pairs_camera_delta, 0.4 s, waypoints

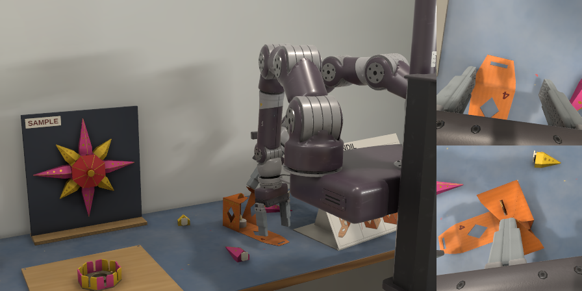R 109 124 1758, -56 82 -13, -50 -20 84, 0. L 164 237 1609, 10 98 16, -73 18 -66, 89. Base. Camera 655, 0 -97 -23

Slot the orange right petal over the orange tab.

R: position x=+0 y=+1 z=+1 grip=+1 | L: position x=+0 y=+13 z=+4 rotation rx=+2.9 ry=+12.2 rz=+6.5 | base forward=+0 left=+0 turn_left=+0.0
